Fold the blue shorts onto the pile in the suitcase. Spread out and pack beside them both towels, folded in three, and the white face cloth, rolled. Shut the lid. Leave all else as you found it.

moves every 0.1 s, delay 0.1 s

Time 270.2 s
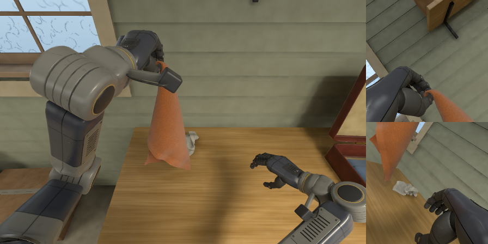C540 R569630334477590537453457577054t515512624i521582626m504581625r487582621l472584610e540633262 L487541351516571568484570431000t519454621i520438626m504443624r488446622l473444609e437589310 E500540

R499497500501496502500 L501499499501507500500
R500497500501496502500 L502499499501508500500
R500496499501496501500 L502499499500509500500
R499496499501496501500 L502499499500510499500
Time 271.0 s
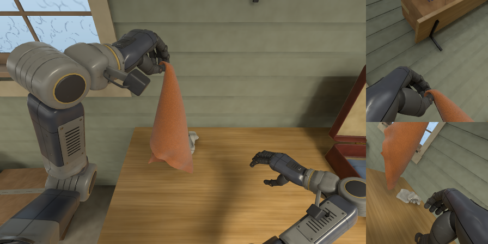C540 R568627334468587536445451568054t515512624i521582626m504581625r487582621l472584610e544631269 L489541351536571561465571439000t519454621i520438626m505443624r488446622l473444609e433595307 E500540

R499496500502495503500e507499506 L502499499500512500500
R499496500502494502500e507498506 L502499500500512499500
R499496500502494502500e506497507 L502500500500513500500
R499495499502494503500e506497508 L502500500500514500500m500506498
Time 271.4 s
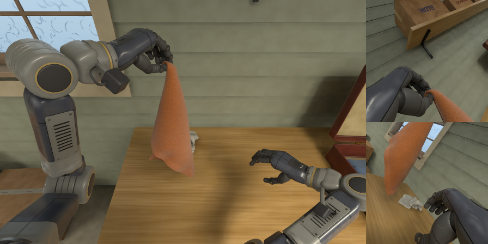C540 R568626334462586535442448563054t515512624i521582626m504581625r487582621l472584610e546630270 L491541351546571554455571445000t519454621i520438626m505443624r488446622l473444609e433596306 E500540

R499495500502494503500e510499504 L502499500500514500500
R499495500502494502500e514501499 L502499500500514500500
R500495499502494502500e516502497 L503499499500514499500t499481491
R500495499502493503500e516501498 L503499499500514499500
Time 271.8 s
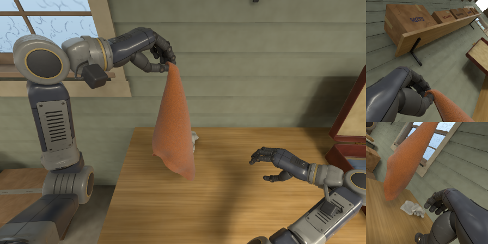C540 R567623335455583534438444555054t515512624i521582626m504581625r487582621l472584610e552630271 L492541351557571541443571457000t519454621i520438626m504444624r488446622l473444609e432597306 E500540

R499495500502493503500e515501498 L502499500501515500500i500519493r500501500
R499495500502494503500e515500498 L502499499501515500500
R499495500502494503500e514500498 L502499498500515500500m500506497
R499495500502493503500e514499499 L502499498500514500500l500501500
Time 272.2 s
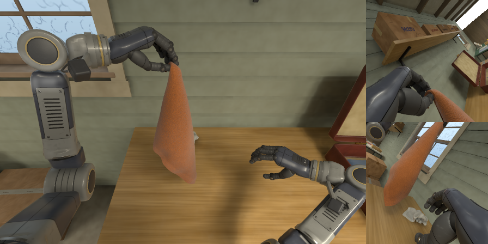C540 R567622335449580531436440548054t515512624i521582626m504581625r487582621l472584610e557631270 L494541351564570530436571470000t520454621i520438626m504444624r488447622l473444609e433596306 E500540

R499495500502493502500e514499500 L502499497500514500500
R499495500502494502500e514499500 L502500496500515500500
R499495500502494503500e513499500 L502499495500514499500
R499495500502494503500e513498500 L502499494500514500500
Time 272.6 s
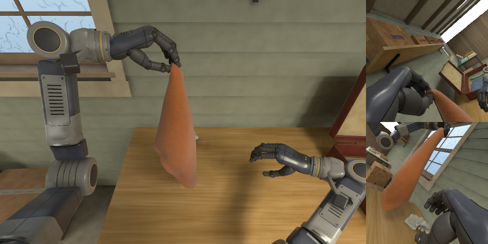C540 R566619335443577528434437540054t515512624i521582626m504581625r487582621l472584610e563630270 L495541350569570515431571485000t520454621i520438626m504445624r488447622l473445609e435592308 E500540

R499495499502494503500e513497501 L502500493500514500500
R499495499502494503500e512497501 L502499493500514500500
R499496500502494502500e512497502 L502499493500513500500
R499496500502494502500e512496502 L502499492500513500500
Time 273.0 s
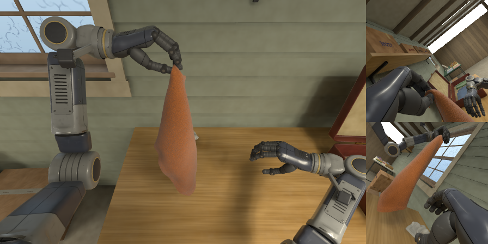C540 R566617335437574524433433531054t515512624i521582626m504581625r487582621l472584610e568630270 L496541347571570500430571499000t520454621i520438626m504445624r488447622l473445609e437589310 E500540

R499495500502494502500e511496502 L501499492500512500500
R499496500501495502500e511496501 L501500492500512500500
R499496499501495502500e510497501 L501500492500511500500
R499496499502495502500e510497502 L502499492501511500500
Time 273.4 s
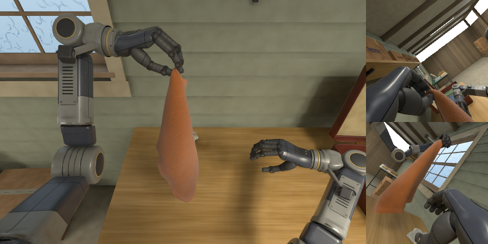C540 R565616336433571520433430524054t515512624i521582626m504581625r487582621l472584610e573628270 L497541343570570487431571512000t520454621i520438626m504445624r488447622l473445609e439585312 E500540

R499496500502495502500e509496502 L501499492501511500500
R499496500501496502500e509496502 L501499492500510500500e500491502
R499497499501496502500e508496501 L501500493500509500500e496492502
R499497499501496502500 L500499493500508500500e498492502
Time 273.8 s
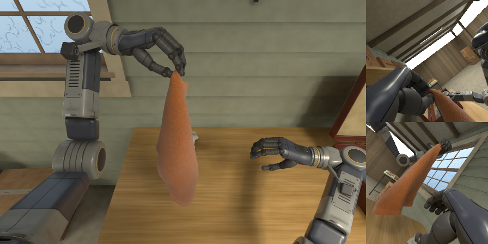C540 R565614336429569517433428518054t515512624i521582626m504581625r487582621l472584610e577627270 L498541340567570476434571523000t520454621i520438626m504445624r488447622l473445609e441582313 E500540

R498497500501497501500e507496502 L500499493500508500500e500492502
R498497500501497501500e508496501 L500500494500507500500e500493502
R499497499501497501500e507497501 L501499494500506500500e499493501
R499497499501497501500e505497502 L501499494500506500500e499494501
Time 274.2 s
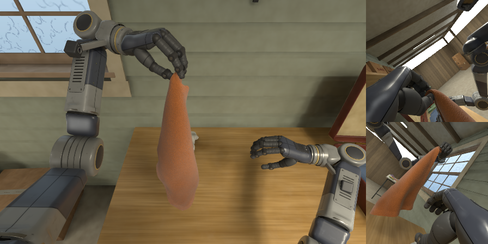C540 R564613336427567514434426513054t515512624i521582626m504581625r487582621l472584610e580625271 L498541338564570469437571531000t520454621i520438626m504445624r488447622l473445609e440579314 E500540

hold
hold
hold
hold
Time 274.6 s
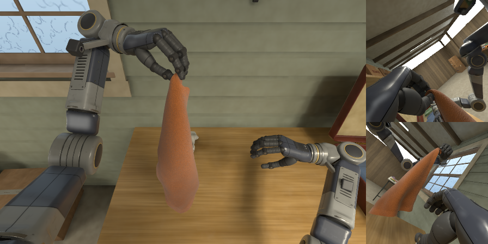C540 R564613336426567513434425511054t515512624i521582626m504581625r487582621l472584610e581625271 L498541337563570466438571533000t520454621i520438626m504446623r488447622l473445609e440578314 E500540

hold
L499500498
hold
hold
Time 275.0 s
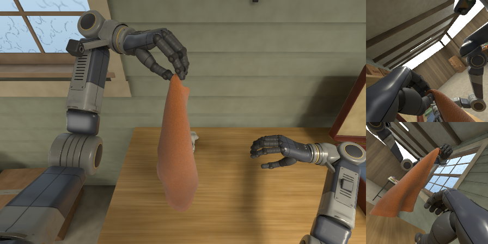C540 R564613336426567513434425512054t515512624i521582626m504581625r487582621l472584610e581625271 L498541337563570466438571533000t520454621i520438626m504446623r488447622l473445609e440578314 E500540

L498499498
hold
L499499498
hold
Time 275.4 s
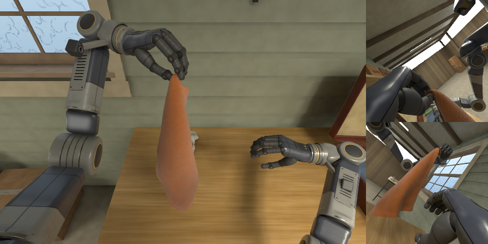C540 R564613336426567513434425512054t515512624i521582626m504581625r487582621l472584610e581625271 L498541337563570466438571533000t520454621i520438626m504446623r488447622l473445609e440578314 E500540

hold
hold
hold
hold
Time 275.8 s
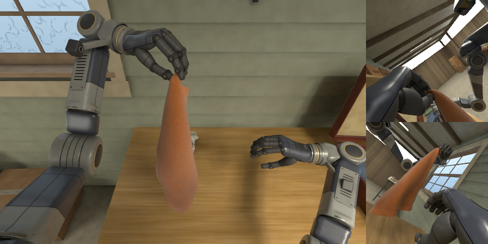C540 R564613336427567513434425512054t515512624i521582626m504581625r487582621l472584610e581625271 L498541336563570466438571533000t520454621i520438626m504446623r488447622l473445609e440578314 E500540

hold
hold
hold
hold
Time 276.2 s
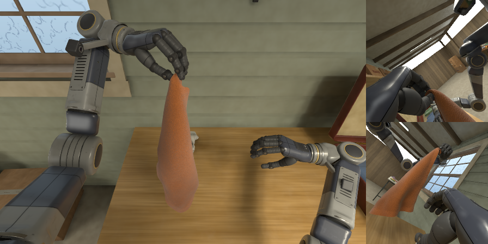C540 R564613336427567513434425512054t515512624i521582626m504581625r487582621l472584610e581625271 L498541336563570466438571533000t520454621i520438626m504446623r488447622l473445609e440578314 E500540

hold
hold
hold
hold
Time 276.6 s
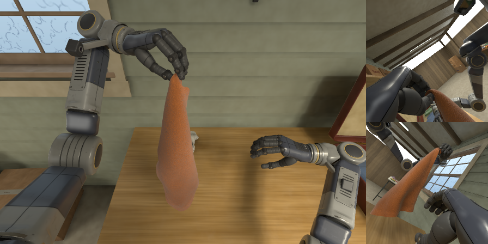C540 R564613336427567513434425512054t515512624i521582626m504581625r487582621l472584610e581625271 L498541336563570466438571533000t520454621i520438626m504446623r488447622l473445609e440578314 E500540

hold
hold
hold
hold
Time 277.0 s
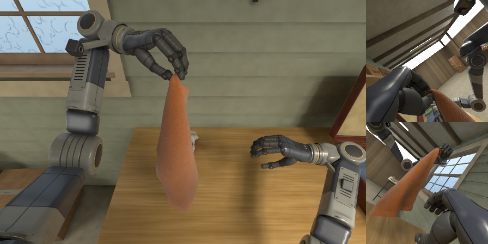C540 R564613336427567513434425512054t515512624i521582626m504581625r487582621l472584610e581625271 L498541336563570466438571533000t520454621i520438626m504446623r488447622l473445609e440578314 E500540

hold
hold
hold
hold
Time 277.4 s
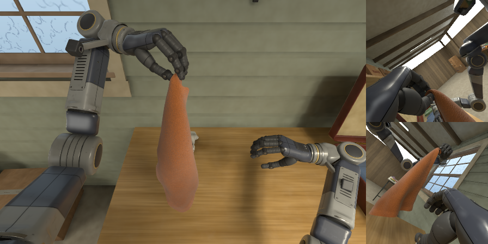C540 R564613336427567513434425512054t515512624i521582626m504581625r487582621l472584610e581625271 L498541336563570466438571533000t520454621i520438626m504446623r488447622l473445609e440578314 E500540

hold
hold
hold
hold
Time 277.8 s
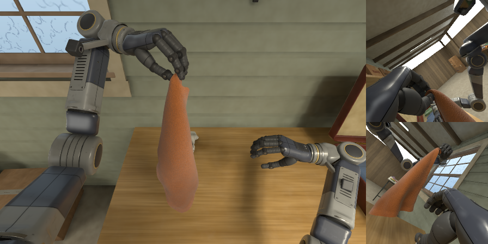C540 R564613336427567513434425512054t515512624i521582626m504581625r487582621l472584610e581625271 L498541336563570466438571533000t520454621i520438626m504446623r488447622l473445609e440578314 E500540

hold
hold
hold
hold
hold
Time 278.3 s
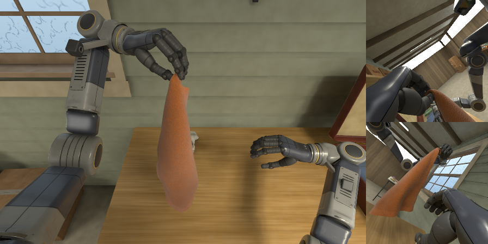C540 R564613336427567513434425512054t515512624i521582626m504581625r487582621l472584610e581625271 L498541336563570466438571533000t520454621i520438626m504446623r488447622l473445609e440578314 E500540

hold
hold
R497500500498500500500t500499500 L499499497
R495500502495500501500e504498500 Le495498500
R494501503493500501500e506497500 L498499496
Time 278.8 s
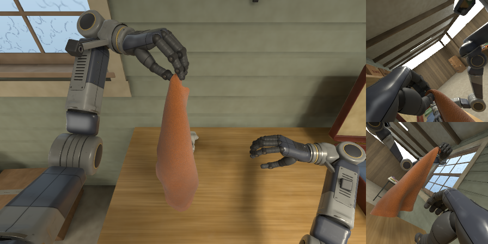C540 R564613336426567511435425513054t515512624i521582626m504581625r487582621l472584610e581625271 L498541336563570466438571533000t520454621i520438626m504446623r488447622l473445609e440578314 E500540

R494501502493499501500e505497501 L497499495e493499499
R493501503492499501500e506497501 L498499495e494499499
R492501504491500501500m500501500l500501500e508497500 L498499495500501500500
R492501504490500501500e509496500 L498499495
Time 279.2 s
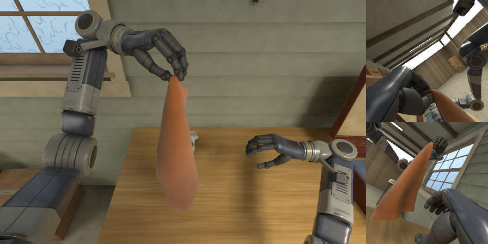C540 R561614338425566502436427522055t515512624i521582626m504581625r487582621l472584610e584624271 L498541335563570466438571533000t520454621i520438626m504446623r488447622l473445609e437578313 E500540

R492502504490500501500e508495501 L498499494
R491502505489500502500e504495504 L498499494
R490502505488499502500i500501500r500501500e501496506 L498499494
R489502506488499501500 L497498494
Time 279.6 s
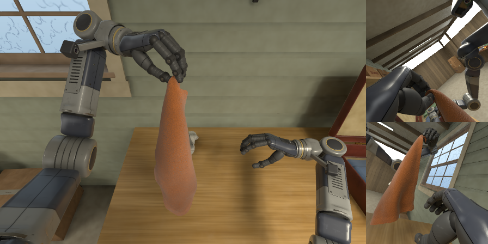C540 R557615340423563489437430535055t515512624i521582626m504582625r487582621l472585610e586622272 L497541333562570466438571534000t520454621i520438626m504446623r488447622l473445609e436579313 E500540

R489502506488500501500 L497498494
R489503506487500502500 L497499493
R489503506487499502500t500499500m500501500 L498499492500501500500
R488503506486499502500 L498499493
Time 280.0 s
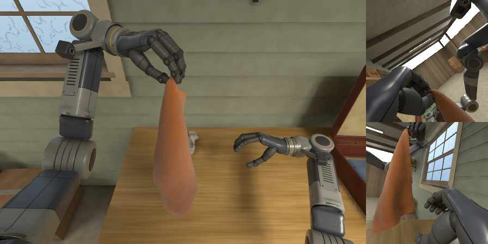C540 R553616343422559478439436546056t515512624i521582626m504582625r487583621l472585610e586621274 L496540331562570466438571534000t520454621i520438626m504446623r488447622l473445609e436580313 E500540

R488503507486500502500 L498499493
R488503507486500501500 L497499493
R488503506486499501500i500501500r500501500l500501500 L497498493
R488504506485499502500 L498498492500501500500
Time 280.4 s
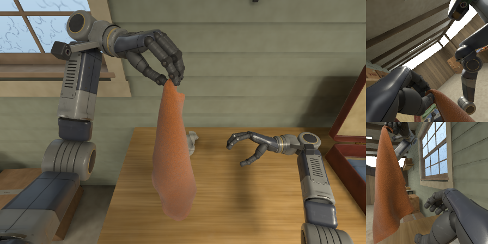C540 R547618346421549464440447560057t515511624i521583626m504583625r487583621l472585610e584619278 L495540328562570465438571534000t520454621i520438626m504446623r488447622l473445609e435581312 E500540

R488504506485500502500 L498498492
R488504506486500502500 L498499493
R488504506486499502500t500499500 L498499493
R488503506486499502500 L498499493
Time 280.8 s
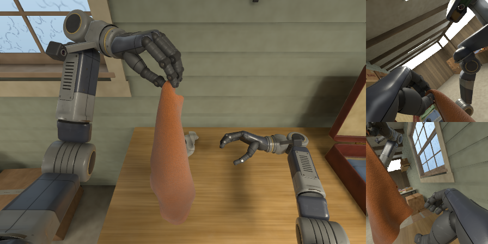C540 R543619349420539454441458569057t515511624i521583626m504583625r487584621l472586610e583618281 L495539326562570465439571534000t520454621i520438626m504446623r488447622l473445609e435582312 E500540

R488503506486499501500 L497498493
R489503506487500501500 L497498493
R490504505487500502500i500501500m500501500 L498499494500501500500
R490503504488500502500 L498499494
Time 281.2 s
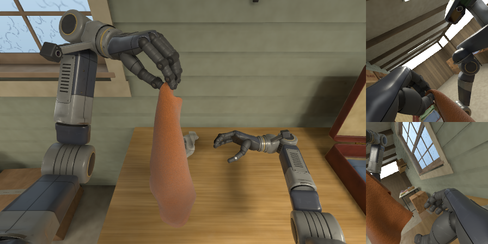C540 R538621352420524446441474576058t515510624i521583626m504583625r487584621l472586610e580616285 L494539323562570464439571535000t520454621i520438626m504446623r488447622l473445609e435583312 E500540

R490503504489499501500 L498499494
R491503504489499501500 L498499494
R491503504489500501500r500501500l501501500 L498498494
R491502504490500501500 L499498494
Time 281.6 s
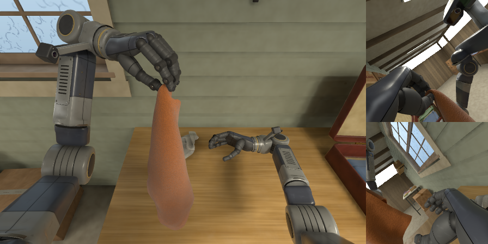C540 R534622354420514442440485579059t515510624i521584626m504584625r487584621l472586610e579615288 L493539321561570464439571535000t520454621i520438626m504446623r488447622l473445609e435584311 E500540

R492502503491500501500 L499499495
R493502502492500501500 L499499495
R494502502493500501500 L499499495
R494501502493500501500 L499499496
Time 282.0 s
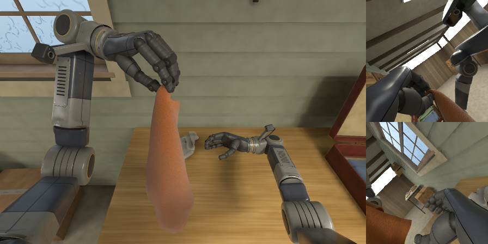C540 R531623356420505441440495580059t515510624i521584626m504584625r487585621l473587610e577614290 L493538320561570464439571535000t520454621i520438626m504446623r488447622l473445609e434585311 E500540

R495501501494499501500 L499499497500501500500
L499500497
R499499499499500500500
hold
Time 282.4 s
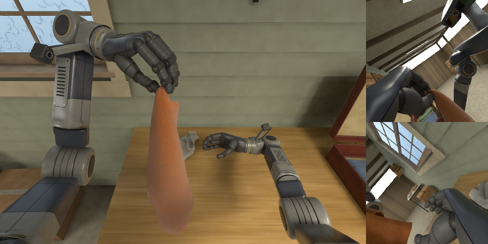C540 R530623356420500440440499580059t515510624i521584626m504584625r487585621l473587610e576612291 L493539319561570464439571535000t520454621i520438626m504446623r488447622l473445609e434585311 E500540

hold
hold
hold
hold
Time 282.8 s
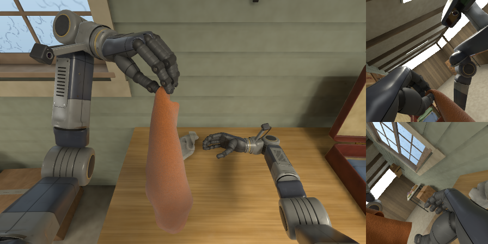C540 R529623357420499440440500580059t515510624i521584626m504584625r487585621l473587610e575613291 L493539319561570464439571535000t520454621i520438626m504446623r488447622l473445609e434585311 E500540

hold
hold
hold
hold
R499499498503499499500
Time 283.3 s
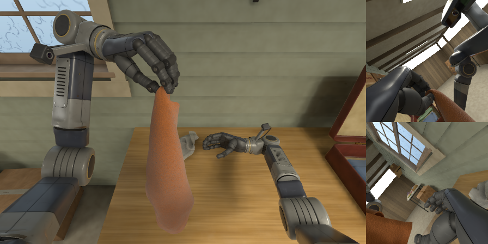C540 R529623357420499440440500580059t515510624i521584626m504584625r487585621l473587610e575613291 L493539319561570464439571535000t520454621i520438626m504446623r488447622l473445609e434585311 E500540

R498498498505497498500
R497498499506496498500
R496499499507496498500l500499500
R496498499507496497500
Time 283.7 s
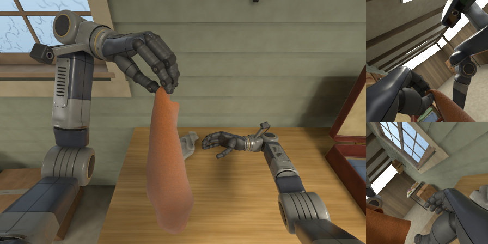C540 R529623357423506437436495577059t515510624i521584626m504584625r487585621l473587610e575610294 L493539319561570464439571535000t520454621i520438626m504446623r488447622l473445609e434585311 E500540

R496498498508495496500i500499500r500499500
R496498498508495497500
R495498498508495497500t500501500l500499500
R495498498509494496500m500499500
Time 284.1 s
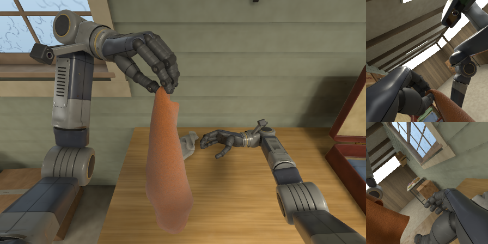C540 R527623357428517433431490571059t515510624i521583626m504584625r487584621l473586610e574606298 L493539319561570464439571535000t520454621i520438626m504446623r488447622l473445609e434585311 E500540

R494498499510494496500
R493498499511494497500
R493498498511493496500r500499500
R493497497511493496500i500499500
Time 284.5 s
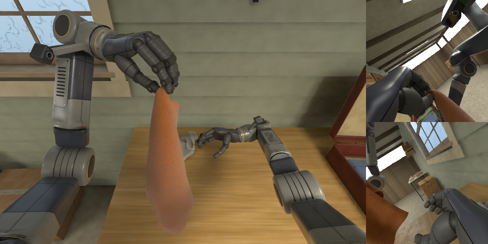C540 R525624357436531430424484562057t515511624i521583626m504583625r487584621l473585610e572600302 L493539319561570464439571535000t520454621i520438626m504446623r488447622l473445609e434585311 E500540

R493497497511493496500t500501500i499500500l500499500
R492498497512493495500t501505500i500498500m500498500
R491498497512493495500t500501500i500500499m501500500r500499500
R491498497513492495500t500504500i500497500m500498500
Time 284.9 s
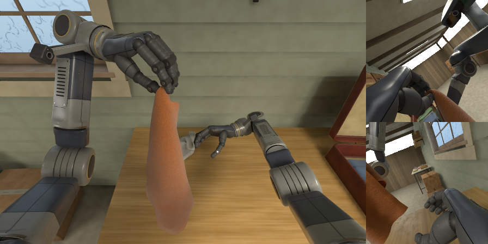C540 R523624357447548430416479550054t515513624i521582626m504582625r487583621l473584610e570596305 L493539319561570464439571535000t520454621i520438626m504446623r488447622l473445609e434585311 E500540

R490497497513492496500t500499500i500499500m500499500r500499500
R489497497513492495500e498493504
R489498496513492495500t500499500m500499500r500499500l500499500e499494503
R490498496514492495500
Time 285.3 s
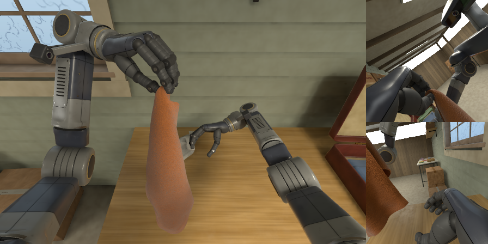C540 R519624356460565435409478535053t515513624i521581625m504581625r487582621l473584610e569594306 L493538319561570464439571535000t520454621i520438626m504446623r488447622l473445609e434585311 E500540

R489498496514492495500t500501500i500499500r500499500
R488498496514491495500
R488498496514491495500r500499500l500499500
R488499497514491495500m500499500
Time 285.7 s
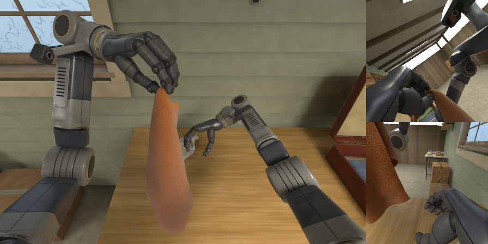C540 R514624356473580446404479518052t515514624i521580625m504580625r487581621l473583610e568594307 L493539319561570464439571535000t520454621i520438626m504446623r488447622l473445609e434585311 E500540

R487499496514491495500r500499500
R486499496513492495500i500499500m500499500
R485499495511494496500r500499500l500499499
R483499494510494497500t500505500i500497500m500498500
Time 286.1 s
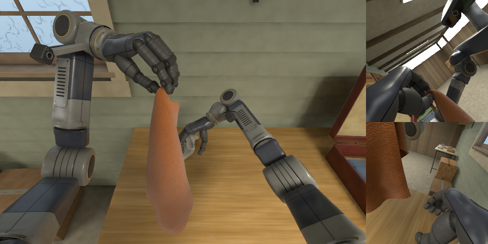C540 R509624356486591461401485502051t515514624i521579625m504579625r487580621l473582610e567594307 L493539319561570464439571535000t520454621i520438626m504446623r488447622l473445609e435585311 E500540

R481500494510494497500t500501500i500499500m500499500r500499500
R480500493510494496500
R479500493510494496500t500499500r500499500
R479500492510494497500e494498502
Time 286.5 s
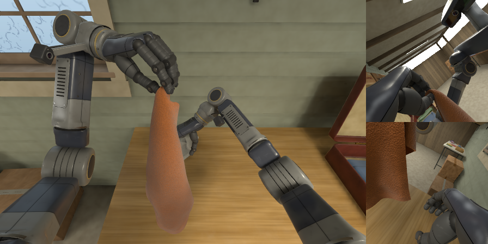C540 R500625354495597476401492489048t515515624i521578625m504578625r487579621l473581609e563595307 L493539319561570464439571535000t520454621i520438626m504446623r488447622l473445609e435585311 E500540

R480500491510494497500
R482500491509494497500
R484500491509494497500t500501500i500499500m500499500r500499500l500499500
R487500491509494497500
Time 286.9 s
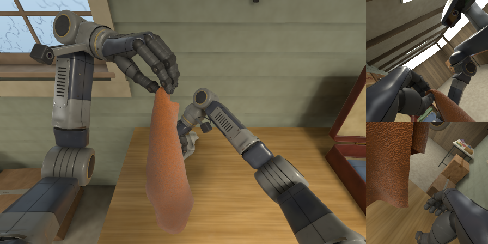C540 R492625351502599490402499479048t515516624i521578625m504578625r487579621l473581609e561595307 L493539319561570464439571535000t520454621i520438626m504446623r488447622l473445609e435585311 E500540

R491500491509495497500
R495500491507496497500
R498499491505497498500
R500499491503498499500
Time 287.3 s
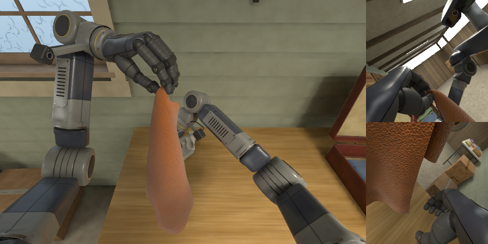C540 R489626349506600500404506473046t515516624i521577625m504577625r487578621l473580609e561596307 L493539319561570464439571535000t520454621i520438626m504446623r488447622l473445609e435585311 E500540

R501499491
R501499491
R501500491
R502500491
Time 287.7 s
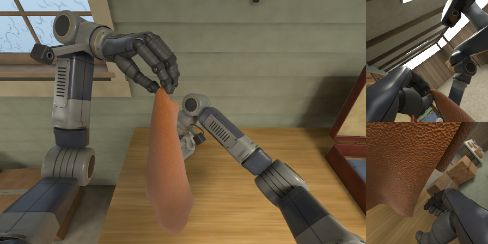C540 R489625345506600502404507472046t515516624i521577625m504577625r487578621l473580609e562597306 L493539319561570464439571535000t520454621i520438626m504446623r488447622l473445609e435585311 E500540

R502499490
R503499490
R503500490
R503500490
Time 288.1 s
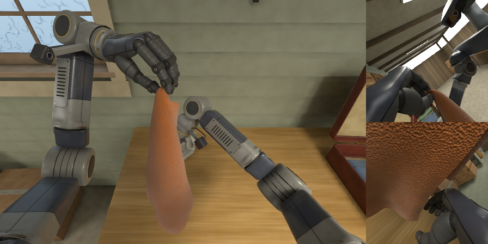C540 R490625341506600502404507472046t515516624i521577625m504577625r487578621l473580609e564600305 L493539319561570464439571535000t520454621i520438626m504446623r488447622l473445609e435585311 E500540

R503499490
R504499491
R504499491e507501498
R504500492
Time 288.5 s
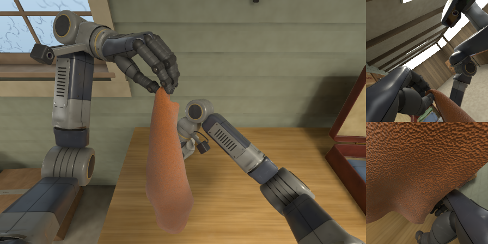C540 R491625338506600502404507472046t515516624i521577625m504577625r487578621l473580609e566602303 L493539319561570464439571535000t520454621i520438626m504446623r488447622l473445609e435585311 E500540

R504500492
R504499492
R504499493
hold
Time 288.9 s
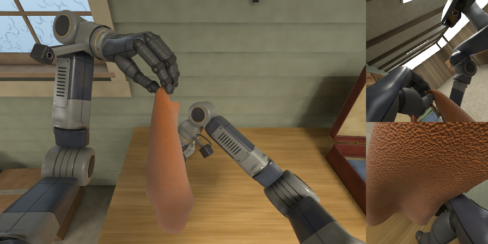C540 R493625335506600502404506472046t515516624i521577625m504577625r487578621l473580609e569603302 L493539319561570464439571535000t520454621i520438626m504446623r488447622l473445609e435585311 E500540

hold
L500499499
hold
hold
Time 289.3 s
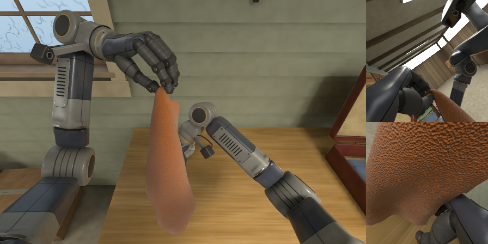C540 R493625334506600502404507472046t515516624i521577625m504577625r487578621l473580609e569603301 L493539319561570464439571535000t520454621i520438626m504446623r488447622l473445609e435585311 E500540

hold
hold
hold
hold
